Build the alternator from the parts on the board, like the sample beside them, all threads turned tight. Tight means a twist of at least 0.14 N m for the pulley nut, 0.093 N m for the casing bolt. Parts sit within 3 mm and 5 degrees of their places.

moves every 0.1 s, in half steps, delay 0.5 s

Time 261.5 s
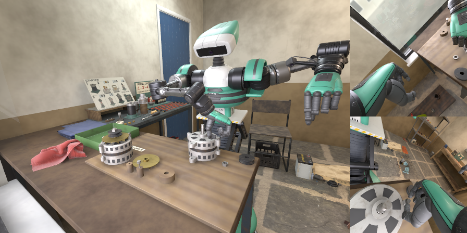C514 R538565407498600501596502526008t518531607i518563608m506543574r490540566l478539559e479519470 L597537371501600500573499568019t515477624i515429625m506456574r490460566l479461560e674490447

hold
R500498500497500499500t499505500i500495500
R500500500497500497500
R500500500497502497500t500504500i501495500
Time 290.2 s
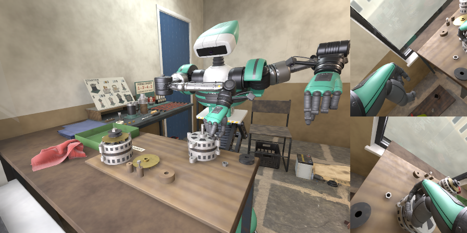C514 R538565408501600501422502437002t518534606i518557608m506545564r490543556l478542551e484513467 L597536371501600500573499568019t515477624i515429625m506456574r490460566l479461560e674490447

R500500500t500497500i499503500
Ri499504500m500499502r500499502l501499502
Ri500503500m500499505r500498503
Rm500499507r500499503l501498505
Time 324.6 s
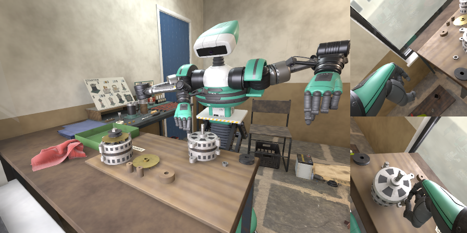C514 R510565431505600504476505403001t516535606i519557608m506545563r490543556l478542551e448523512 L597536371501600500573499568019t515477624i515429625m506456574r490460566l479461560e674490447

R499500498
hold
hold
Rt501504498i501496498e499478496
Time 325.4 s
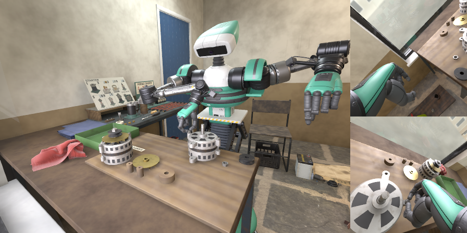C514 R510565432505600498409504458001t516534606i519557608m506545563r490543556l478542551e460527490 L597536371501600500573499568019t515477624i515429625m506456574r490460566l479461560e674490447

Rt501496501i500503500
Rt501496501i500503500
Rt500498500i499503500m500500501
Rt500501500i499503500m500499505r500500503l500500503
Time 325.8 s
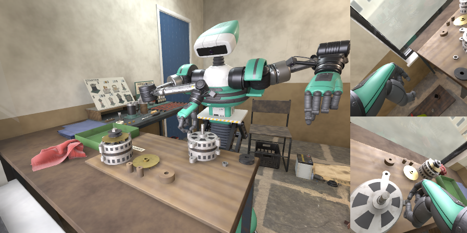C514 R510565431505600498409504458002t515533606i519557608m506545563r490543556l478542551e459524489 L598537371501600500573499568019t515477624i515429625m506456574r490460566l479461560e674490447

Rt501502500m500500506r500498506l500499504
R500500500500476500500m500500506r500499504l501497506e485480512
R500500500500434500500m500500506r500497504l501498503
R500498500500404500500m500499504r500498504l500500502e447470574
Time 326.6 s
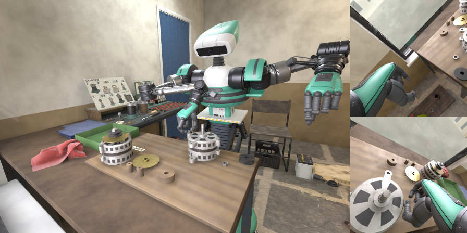C514 R510565431505600500415504448008t517530607i518564608m506544570r490542561l478540556e458523490 L598537371501600500573499568019t515477624i515429625m506456574r490460566l479461560e674490447

R501496497497392499500
R499498498499394498500l500499501
R499498498499394496500l500499501
R501500497499394496500
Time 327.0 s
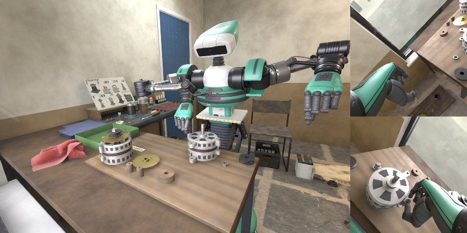C514 R510565431504600504474505403008t517530606i518564608m506544574r490540565l478540558e449518506 L597536371501600500573499568019t515477624i515429625m506456574r490460566l479461560e674490447

R501500497497392499500
R501500497497390499500
R502498499499388498500e529512426
R502498499500388500500
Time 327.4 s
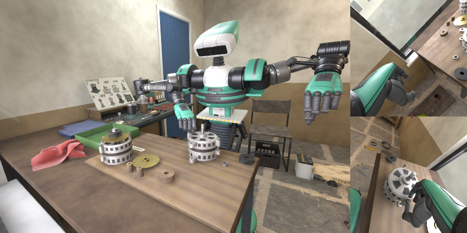C514 R510565431499600506548506413008t517530606i518564608m506543574r490540566l478539559e446517516 L597537371501600500573499568019t515477624i515429625m506456574r490460566l479461560e674490447

R503500501498388501500
R503500501498406501500e541498430
R501500502500446500500
hold
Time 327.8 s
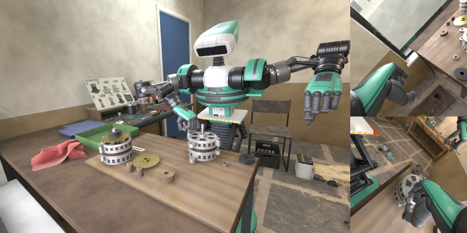C514 R510565430497600504596504471008t517530606i518564608m506543574r490540566l478539560e448520508 L597537371501600500573499568019t515477624i515429625m506456574r490460566l479461560e674490447

hold
hold
R500500500500500500500t501504500i501495499
R499500498498500494500
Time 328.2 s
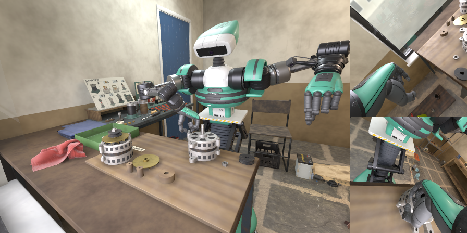C514 R511565430495600501592504540008t517530606i518564608m506543574r490540566l478539560e456521493 L597537371501600500573499568019t515477624i515429625m506456574r490460566l479461560e674490447

R499500498497500493500t500504500i500495500
Ri499500500
R498500501499500498500t500502500
Rt500502500i500501500
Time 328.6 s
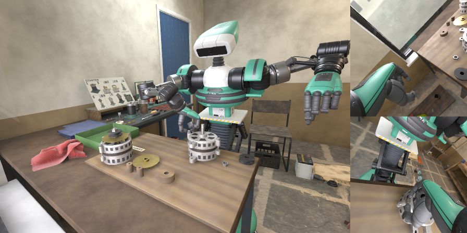C514 R510565431495600501590504542008t517531606i518564608m506543574r490540566l478539560e457521491 L597536371501600500573499568019t515477624i515429625m506456574r490460566l479461560e674490447

R499500498500516500500t501500499i501496499l500500499
R499500498500556500500t501507495i502489494m500500497r500500498l501501498
R498500501500592500500t502514491i504483490r500500497l501500497
R496500501500610500500t502517490i504481488m500500497r500500497l501500497
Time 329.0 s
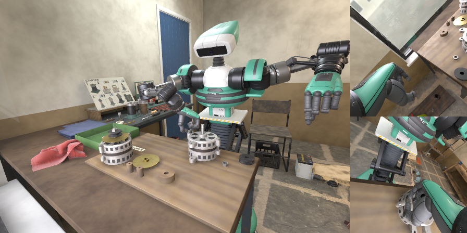C514 R511565430499600500590501543002t517535606i518560608m506543574r490540566l478539560e457522492 L597536371501600500573499568019t515477624i515429625m506456574r490460566l479461560e674490447

R496500501500612500500t502518489m500500497r500500497
R498500501502612499500i504480487m500500497r500500497l501500498
R499500503502610499500t502517490i504481488m500500497r500500497l500500498
R501500502499610498500t502516490i504482488m500500497r500500497l500500498
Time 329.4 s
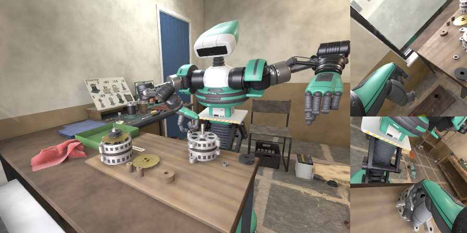C514 R511565430499600500598501519000t518536605i518559608m506544573r490540565l479539558e455523495 L598537371501600500573499568019t515477624i515429625m506456574r490460566l479461560e674490447

R501500504500610500500t501515491i503484489m500500497r500501497l500501498
R503500501500610500500t501514492i503485490m500500497l500501498
R503500501500610500500t501513493i503486491m500500497r500501498l500501498
R503500501500612500500t501512493i502487492m500501498r500501498
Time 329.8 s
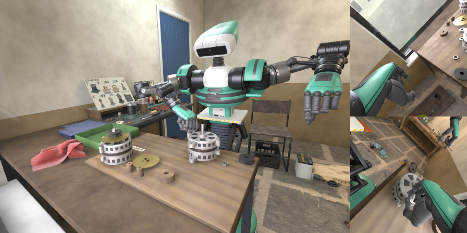C514 R510565430498600502583502444000t518536606i519559608m506544569r490540561l479539555e447522511 L597536371501600500573499568019t515477624i515429625m506456574r490460566l479461560e674490447

R502502499502612499500i502488492m500501498l500501499
R501502497502612499500t501511494r499501499
R501502497501612502500t502511494i497491494r499502499
R499502498501612504500
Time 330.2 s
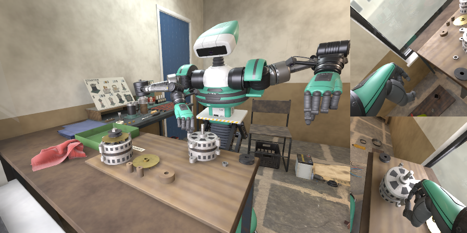C514 R509565431500600502520502402000t518536606i519558608m507544565r490541558l479540553e446520517 L597536371501600500573499568019t515477624i515429625m506456574r490460566l479461560e674490447

R499502498503596501500
R497502499503556501500
hold
hold
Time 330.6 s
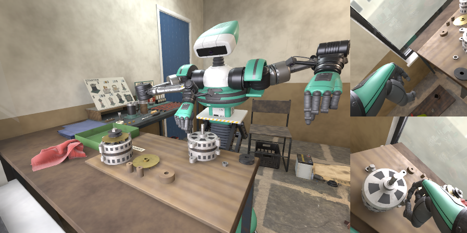C514 R510565431502600501445502417001t517535606i521557608m507545563r490542556l478541551e451523503 L598536371501600500573499568019t515477624i515429625m506456574r490460566l479461560e674490447

hold
R499500498500500500500
hold
hold
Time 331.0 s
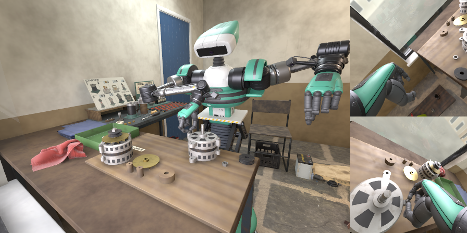C514 R510565431502600500410502457001t516534606i519557608m507545562r490543556l478541551e460525488 L598537371501600500573499568019t515477624i515429625m506456574r490460566l479461560e674490447

hold
Rt502508496i501493496
Rt500502499i500498499
Rt500499500i500501500
Rt500498500i500502500
Rt500497500i500503500
Ri500503500
Rt501497500i500503500
R501500502i500503500m500500501r500499501l500500501
Rt501500500i499502500m500499506r500498504
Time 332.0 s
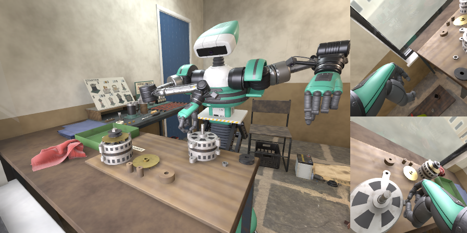C514 R510565431502600500410502457002t516534606i519557608m507545562r490543556l478541551e460524488 L598536371501600500573499568019t515477624i515429625m506456574r490460566l479461560e674490447

Rr500499503l501498505
R500500500500490500500m500500506r500499506l501499503
R497500499500452500500m500500506l501498504e470472533
R497500499500414500500t501500500r500500503l501498503
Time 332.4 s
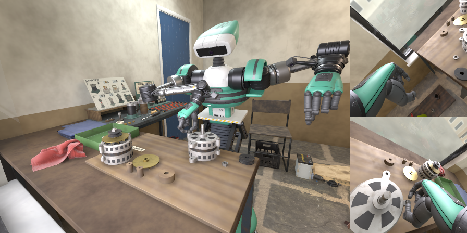C514 R510565431502600500410502457007t516531606i519561608m507545562r490543556l478541551e460524488 L597537371501600500573499568019t515477624i515429625m506456574r490460566l479461560e674490447

R498498501498394501500m500500503r500500502e444466586
R500498500498388501500r500500502l500500502
R502496499497388499500
R502496499497390499500r500500502
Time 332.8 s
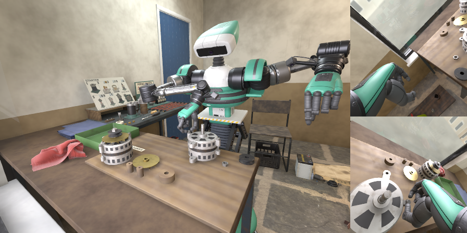C514 R510565431502600500411502455007t517531606i518563608m507544569r490541560l478540555e460524488 L597537371501600500573499568019t515477624i515429625m506456574r490460566l479461560e674490447

R499498498497394499500r500499501l500501501
R499498498497396499500e488488541
R500498496499398496500
R500496496499400496500m500500501
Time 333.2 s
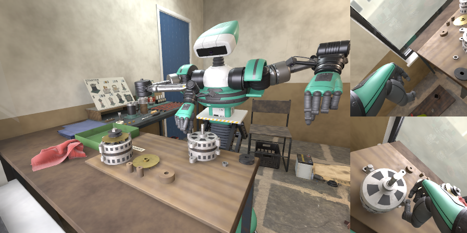C514 R509566431500600502458502409008t518531606i518563608m507544574r490541564l479538558e450518503 L597536371501600500573499568019t515477624i515429625m506456574r490460566l479461560e674490447

R500498496499398498500
R499498498497394499500
R502500499497390499500
R502500499499388498500e531514426
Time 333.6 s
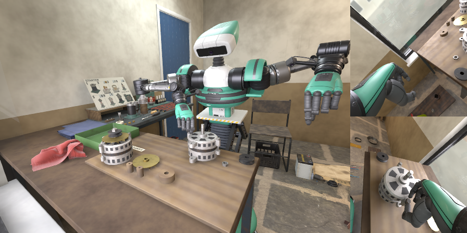C514 R510566431499600502532503405008t518531606i518563608m507544574r490540566l478539560e445516516 L597537371501600500573499568019t515477624i515429625m506456574r490460566l479461560e674490447

R502500499500388500500
R502498499500390500500
R503500501500420500500
R501500502500462500500
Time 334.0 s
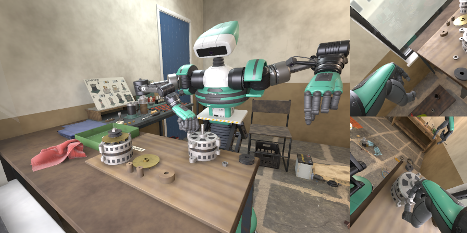C514 R510565430498600501587502451008t518531606i518563608m507544574r490540566l478539560e447518512 L597536371501600500573499568019t515477624i515429625m506456574r490460566l479461560e674490447

hold
hold
Rt500501500i500499500
Rt500505500i500495500
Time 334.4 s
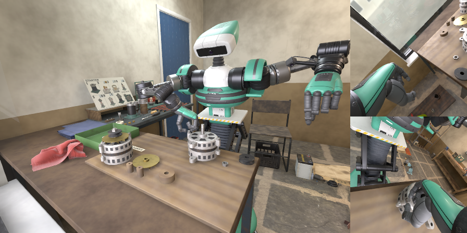C514 R510565430499600500596501527008t518531606i518563608m507544574r490540566l478539560e454521496 L597537371501600500573499568019t515477624i515429625m506456574r490460566l479461560e674490447

R502500499500502500500
R500500500i500498500
Rt500502500i500501500
hold
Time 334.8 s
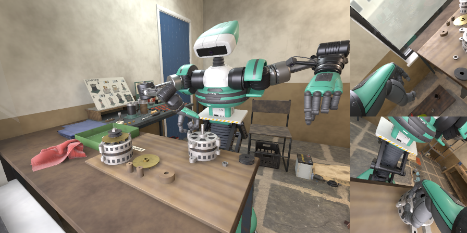C514 R510565431499600500590501543008t518531606i518563608m507544574r490540566l478539560e457521492 L597537371501600500573499568019t515477624i515429625m506456574r490460566l479461560e674490447

R499500498500502500500t500498499i500498499
R499500498500532500500t501506496i502490495m500500498r500500498l501500498
R500500500500574500500t502514492i504483491m500500497r500500497l501500497
R496500501500602500500t502517490i504481488m500500497r500500497
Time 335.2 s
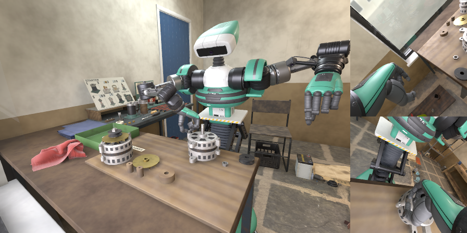C514 R511565430499600500591501542001t518535606i518560608m507544574r490540566l478539560e457521492 L598537371501600500573499568019t515477624i515429625m506456574r490460566l479461560e674490447

R496500501500610500500m500500497r500500497l501500497
R498500501500610500500t502518489i504480487m500500497r500500497
R498500501500610500500t502517489i504481487m500500497r500500497l500500498
R499500503499612498500t502517490i504481488m500500497r500501497l500500498
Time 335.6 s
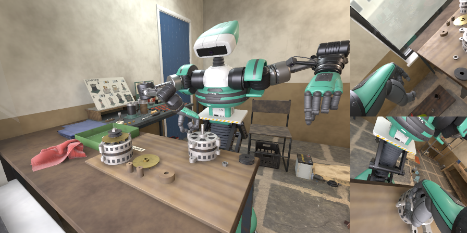C514 R511565430499600500594501535000t518536605i518560608m507544574r490540565l479539559e456522494 L598537371501600500573499568019t515477624i515429625m506456574r490460566l479461560e674490447

R501500502499610498500t501516491i503483489m500500497l500500498
R501502502501610497500t501515491m500500497r500501498l500501498
R503502501502610499500t501514492i503485490m500500497r500501498l500501498
R502502499503610501500t501513493i503485491m500500497
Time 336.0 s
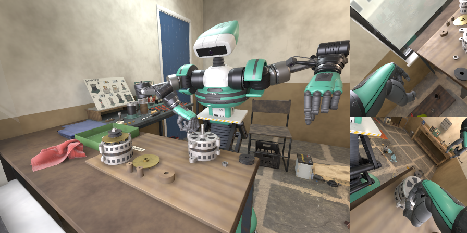C514 R510565430498600501593502463000t518537605i519559608m507544570r490540561l479539555e448521509 L597536371501600500573499568019t515477624i515429625m506456574r490460566l479461560e674490447

R502502499503610501500t501512493i502486491m500501498r500501499l500501499
R501502497501612502500t501511493i502487492r500501499
R499502498501612502500t501511494i501488493l500501499
R499502498503610501500i497491494r499501499
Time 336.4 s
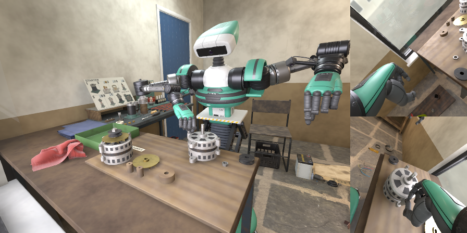C514 R509565431499600501539502408000t518536606i518559608m507544566r490541558l479540553e445519518 L597536371501600500573499568019t515477624i515429625m506456574r490460566l479461560e674490447

R499502498503610501500t502511495i497492495
R497502499503580501500t503510495i501492495
R497502499503538501500t503510495r500501500
R497502499503510501500t503509495i501493495
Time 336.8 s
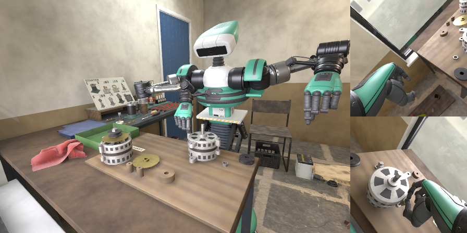C514 R509565431501600501463502407001t517535606i523556608m507545563r490542557l478541551e449522506 L597536371501600500573499568019t515477624i515429625m506456574r490460566l479461560e674490447

Ri501493496
hold
R499500498500500500500
hold
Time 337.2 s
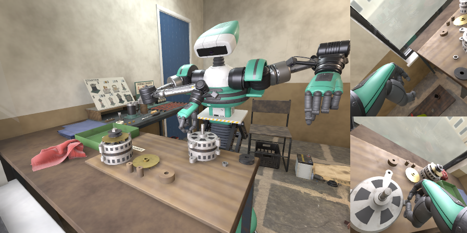C514 R510565431502600500412502453001t516534607i519557608m507545563r490543556l478542551e460526489 L598537371501600500573499568019t515477624i515429625m506456574r490460566l479461560e674490447

hold
hold
hold
Rt501505498i500496498
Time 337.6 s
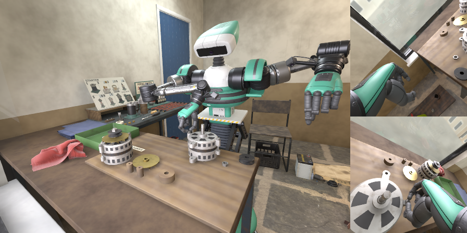C514 R510565431502600500410501457001t516534606i520556608m507545563r490543556l478542551e460524488 L598536371501600500573499568019t515477624i515429625m506456574r490460566l479461560e674490447

Rt501500500i500499500
Rt500499500i500501500
Rt500498500i500502500
Rt500497500i500503500
Rt500497500i500504500
Rt500496500
Rt501499500i500503500m500499503r500498502l500499502
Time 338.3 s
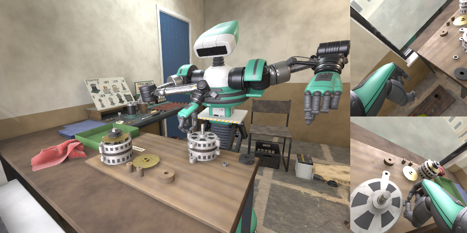C514 R510565431502600499409501458002t516534607i519556608m507545563r490543556l478542551e460524488 L598536371501600500573499568019t515477624i515429625m506456574r490460566l479461560e674490447

Rt501501500i499502500m500499507r500498504l500499503
Rt501502500m500498507r500498507l501498506
R500500500503476501500i499501500m500500506l501499504e485478512
R498502501501434502500m500500504r500500502l500500503
